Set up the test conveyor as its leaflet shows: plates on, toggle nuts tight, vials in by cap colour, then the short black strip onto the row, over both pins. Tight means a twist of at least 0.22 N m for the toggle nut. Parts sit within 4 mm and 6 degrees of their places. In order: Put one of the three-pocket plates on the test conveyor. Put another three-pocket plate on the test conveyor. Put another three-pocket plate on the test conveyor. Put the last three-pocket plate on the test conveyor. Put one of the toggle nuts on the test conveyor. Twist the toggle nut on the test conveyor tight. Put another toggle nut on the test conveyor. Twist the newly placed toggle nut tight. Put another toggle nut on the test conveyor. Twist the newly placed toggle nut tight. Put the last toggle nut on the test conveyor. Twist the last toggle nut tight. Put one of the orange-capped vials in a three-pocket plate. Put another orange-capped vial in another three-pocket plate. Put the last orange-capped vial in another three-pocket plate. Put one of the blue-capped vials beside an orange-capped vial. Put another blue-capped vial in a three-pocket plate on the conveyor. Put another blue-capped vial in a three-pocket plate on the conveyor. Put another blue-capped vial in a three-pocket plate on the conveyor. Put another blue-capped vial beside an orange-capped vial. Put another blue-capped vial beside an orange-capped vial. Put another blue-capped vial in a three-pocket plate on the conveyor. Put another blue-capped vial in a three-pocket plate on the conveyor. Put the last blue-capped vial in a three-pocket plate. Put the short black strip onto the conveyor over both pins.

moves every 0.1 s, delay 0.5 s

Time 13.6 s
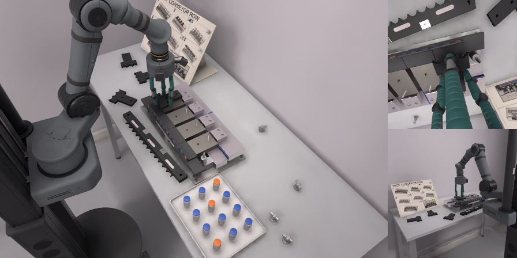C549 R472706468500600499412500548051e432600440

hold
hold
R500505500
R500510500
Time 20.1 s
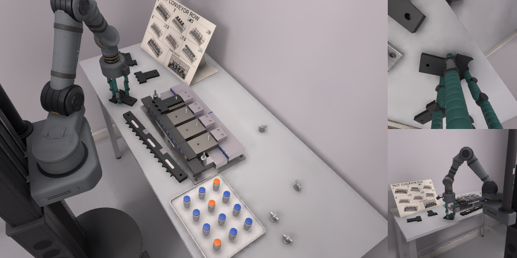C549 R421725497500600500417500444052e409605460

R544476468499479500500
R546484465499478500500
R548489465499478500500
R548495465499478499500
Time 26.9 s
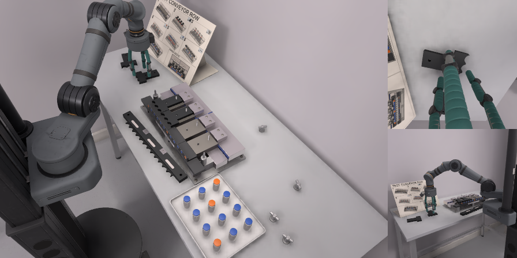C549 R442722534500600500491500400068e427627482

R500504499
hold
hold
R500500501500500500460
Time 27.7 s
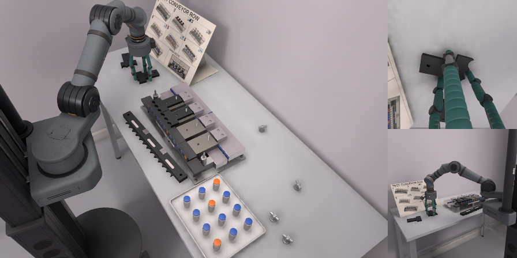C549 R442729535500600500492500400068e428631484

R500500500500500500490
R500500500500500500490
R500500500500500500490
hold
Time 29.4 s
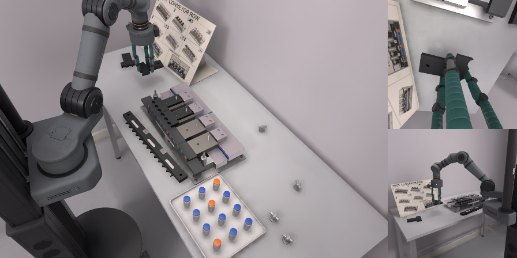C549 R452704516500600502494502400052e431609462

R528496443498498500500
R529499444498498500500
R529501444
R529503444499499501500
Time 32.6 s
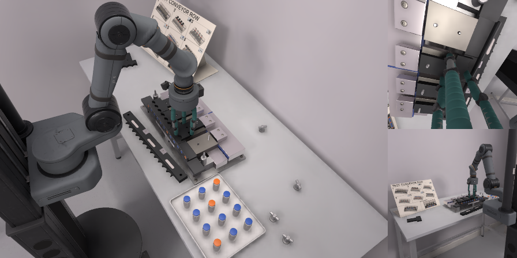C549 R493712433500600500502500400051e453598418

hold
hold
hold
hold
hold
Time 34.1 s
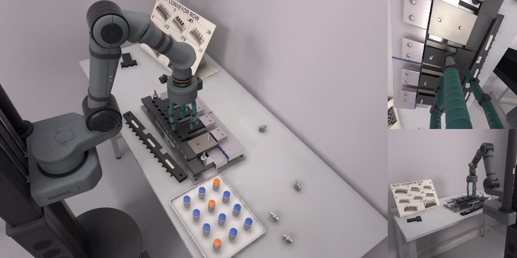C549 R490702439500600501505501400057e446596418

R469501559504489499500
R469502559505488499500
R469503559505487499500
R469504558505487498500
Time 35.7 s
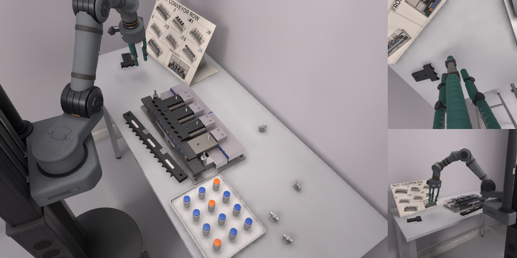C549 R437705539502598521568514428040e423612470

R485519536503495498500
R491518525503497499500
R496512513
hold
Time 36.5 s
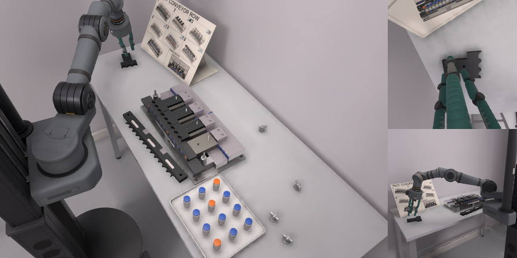C549 R419719573503596528581514443040e412645493

R502512500
R501512502
R500510502
R500506501
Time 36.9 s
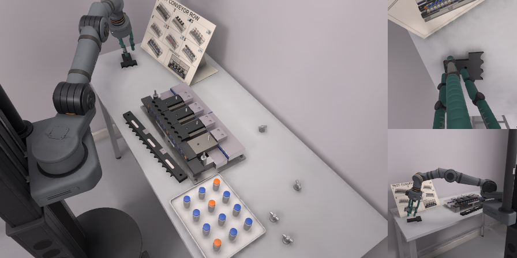C549 R419720573503596529581515443040e412645493

R499505492
R498505483499500500500
R497504473498500500500
R497501469497500500500
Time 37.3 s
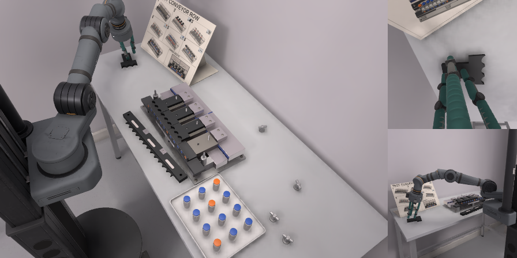C549 R420724573503595530581515443040e413645493

R498499470
R498500475497500500500
R499501485
hold
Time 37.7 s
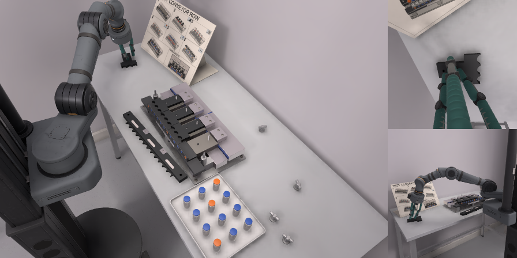C549 R419725567503596529581515443037e413637490

hold
hold
R500493494497495500500
R500487489494490499528
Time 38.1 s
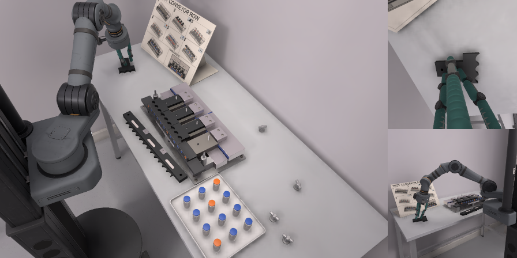C549 R418725557503596526581513443038e413628485

R500487486490483498500
R500495484487479498500
R501501484486477499500
R501503484486479500500
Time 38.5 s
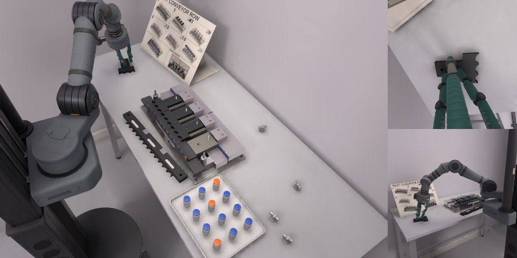C549 R418724556503597524583512445038e413628485

R500502489491486500500
hold
hold
R500500500
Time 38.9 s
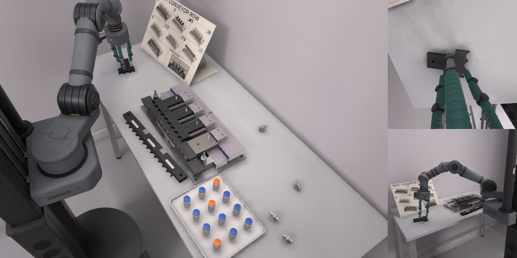C549 R418721549500600508595502469063e414632487

R501501501
R501504509500502500500
R502508515500504500500
R502514511
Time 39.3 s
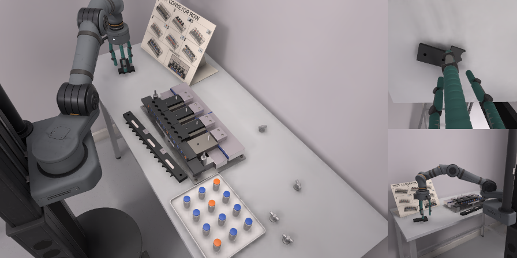C549 R418722546500600500598500481068e414636489

R501517504
R500513501
R500508501
R500504501
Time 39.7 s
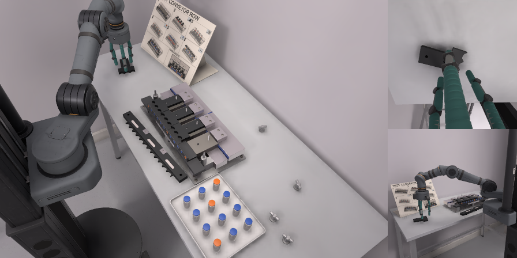C549 R418723550500600500598500478068e414641492

hold
R500500500
R500500500500500500460
R500500500500500500460
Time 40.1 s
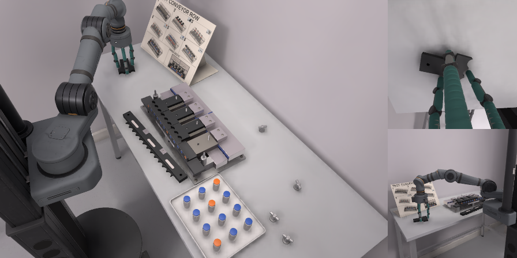C549 R419729551500600500597500478068e414646493

R500500500500500500460
R500500500500500500460
R500500500500500500460
R500500500500500500490
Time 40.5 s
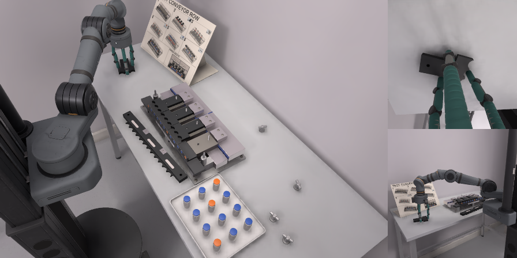C549 R419729551500600500597500478066e414646493

R500500500500500500490
R500500500500500500490
hold
hold
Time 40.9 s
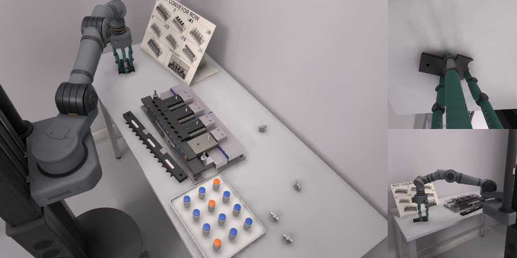C549 R419729551500600500597500478052e414645493

hold
hold
R502484496500502500500
R506467490500503500500
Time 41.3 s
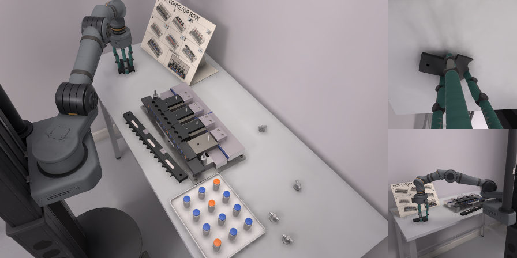C549 R419729551500600500597500478052e414645493

R515458477500506500500
R523461464499509500500
R529466455499511501500
R530473451499512501500e515455461
R532478449499513500500
R531481448498514500500
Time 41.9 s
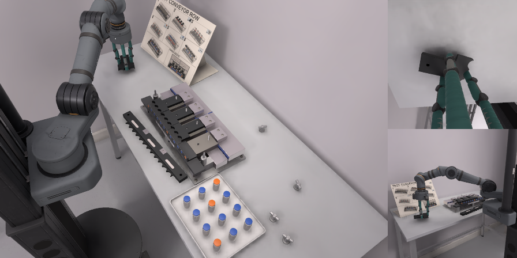C549 R421718546500600501596500473052e416634488

R533483447498515500500
R534485447498516500500
R534487447498517500500
R534489447499517500500
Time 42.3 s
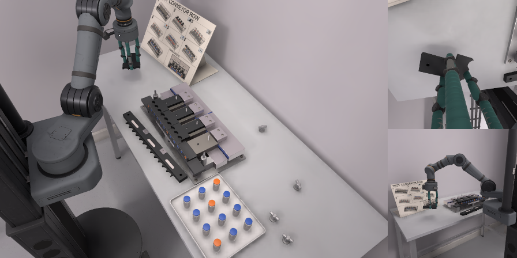C549 R434706526500600502590501457052e423614471

R534491446499517501500
R534492446499518501500
R534493447498518500500
R535494446498517500500
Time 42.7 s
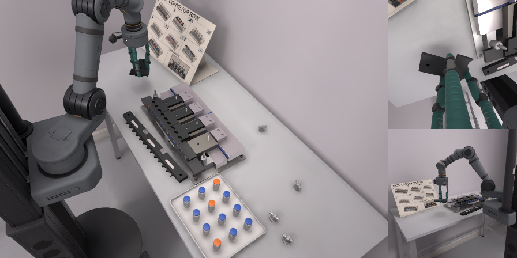C549 R448700504500600501578500437052e429603453

R534495447499517500500
R534496446499517500500
R535498446499517500500
R535499446499516500500
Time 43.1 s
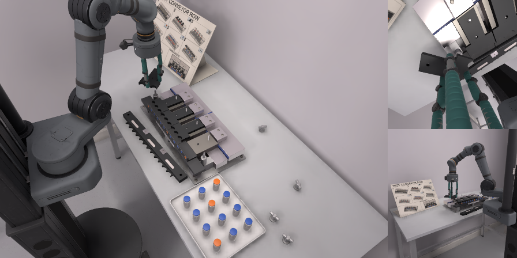C549 R463696481500600501559501419052e433598436

R534501447499515500500
R534502446499514500500
R534504446499513500500
R533507448499512499500
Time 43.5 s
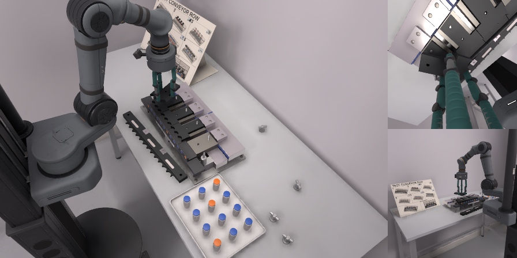C549 R477695458500600501537501407052e437596423

R530511453499510499500
R526514459499508499500
R519517470500506499500
R512518481500504499500
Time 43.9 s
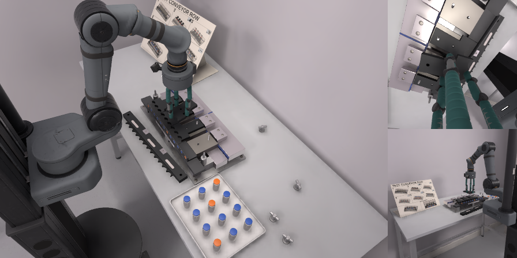C549 R491696435499600501517501401052e444596414

R505511491
hold
R500499501
hold
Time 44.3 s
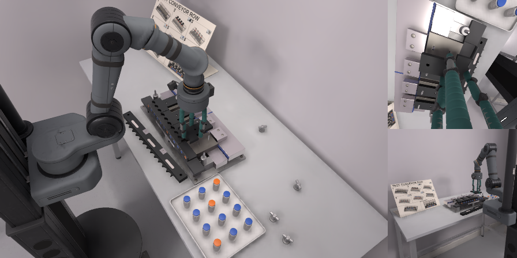C549 R502702418499600500504501400052e454597407

hold
hold
R499502500500499500500
R499504500500498500500
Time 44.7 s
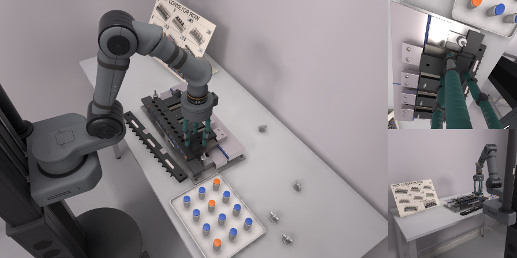C549 R504704415500600500503500400052e456598407

R500506500
R500506500
R500504500
R500501500
hold
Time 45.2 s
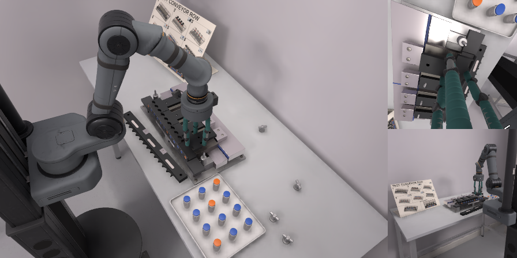C549 R504705415500600500504500400052e457598407

hold
R500505500
R500510500
R500510500
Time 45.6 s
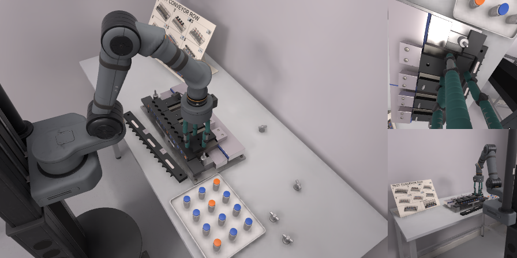C549 R504707416500600500505500400052e458598407

R500508500
R499506500
R500503500
R500501500
hold
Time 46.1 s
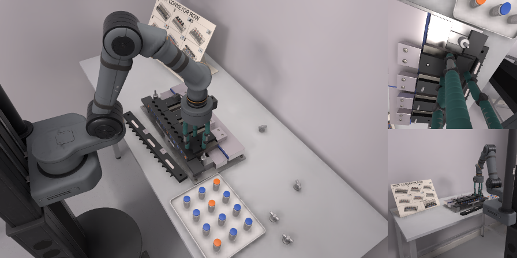C549 R504710416500600500505500400052e460599408

hold
R500501500500500500510
hold
hold
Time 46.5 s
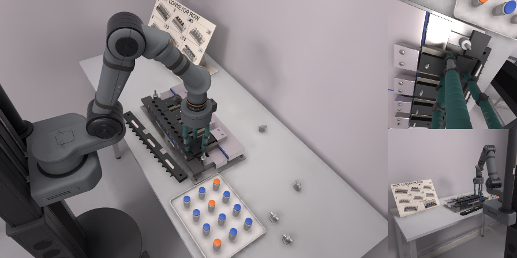C549 R504712416500600500505500400052e461599408

hold
R500500500
hold
hold
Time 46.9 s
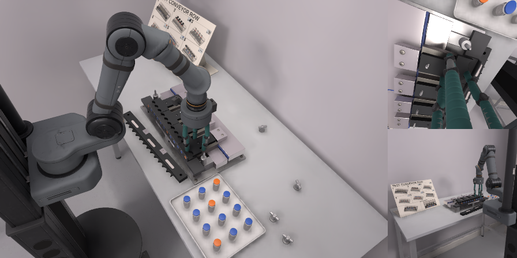C549 R504712416500600500505500400058e461599408

R503485502
R509472505500499500472
R526473512501498498500
R542483520501498497500
R552493525501497497500
R555500527501496496500
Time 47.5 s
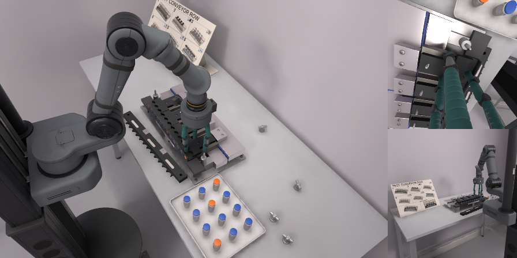C549 R504712416500600500505500400062e459599408

R554505527502496494500
R554508527502496493500
R554511527502495493500
R554514527502495493500
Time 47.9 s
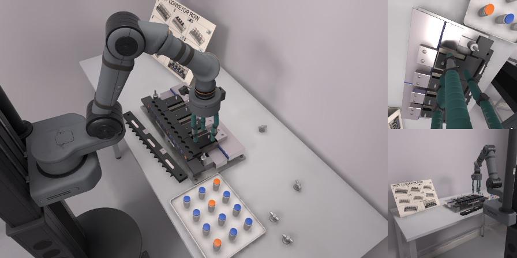C549 R517702422503600501507501400045e466602410

R554517526503496493500
R552520525502496494500
R546522522502496494500
R539524519502497495500
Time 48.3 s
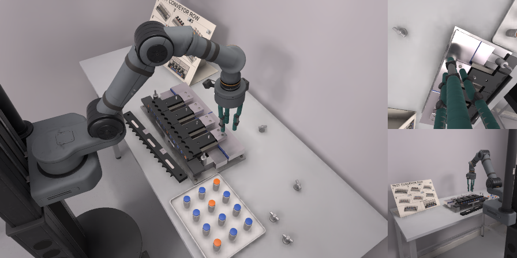C549 R539704433509600503513501401034e482613416

R527524513501498496500
R517523508501499497500
R510514505
hold
